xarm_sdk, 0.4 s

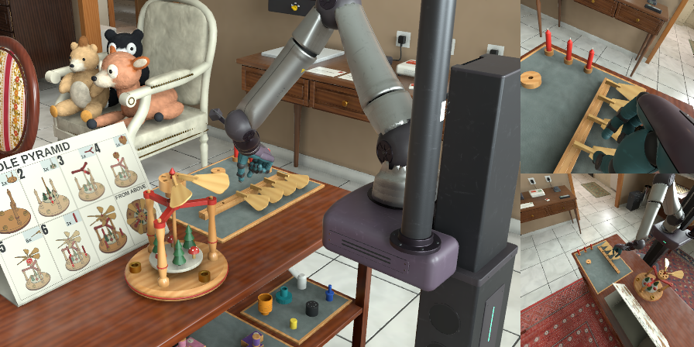R 576 -54 101, 33 2 -94, 6 -100 0, 8, tips 15 30 124, 15 63 125, 6 44 74, -10 40 66, -22 39 59. Base. Camera -508 1060 790, 62 -67 -40, -73 -68 1
arm.set_servo_cartesian([576.5, -53.6, 101.0, 179.9, -19.2, 3.3])
arm.set_gripper_position(73)
arm.move_thumb(15.0, 30.2, 124.2)
arm.move_index(15.2, 63.2, 125.0)
arm.move_middle(6.2, 43.6, 74.1)
arm.move_ring(-9.5, 40.1, 65.7)
arm.move_little(-21.6, 38.7, 59.5)
base.move(0.0, 0.0, 0.0)

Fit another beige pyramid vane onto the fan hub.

arm.set_servo_cartesian([588.9, -63.0, 76.7, 180.0, -19.7, 2.7])
arm.set_gripper_position(70)
arm.move_thumb(15.0, 29.7, 123.9)
arm.move_index(15.1, 63.0, 125.0)
arm.move_middle(6.1, 43.8, 74.2)
arm.move_ring(-9.6, 40.1, 65.6)
arm.move_little(-21.4, 39.1, 59.1)
base.move(-0.1, -0.2, 0.0)
